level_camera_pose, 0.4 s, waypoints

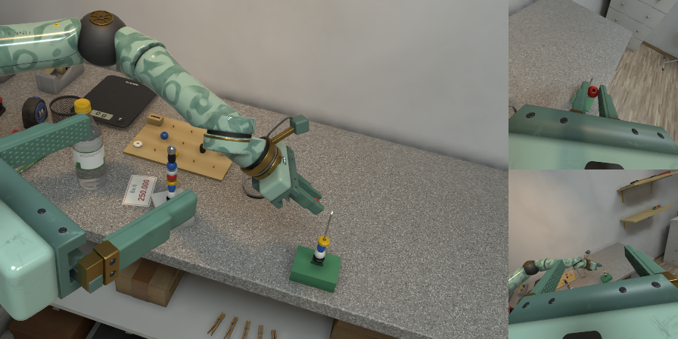R -72 252 290, 63 7 77, 77 3 -63, 110. L 170 596 635, 77 64 2, 3 -1 -100, 19. Base. Camera 1699, 7 64 76, 99 -11 0
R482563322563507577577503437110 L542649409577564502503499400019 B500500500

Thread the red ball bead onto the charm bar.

R482563323 L552650410577564502503500400009
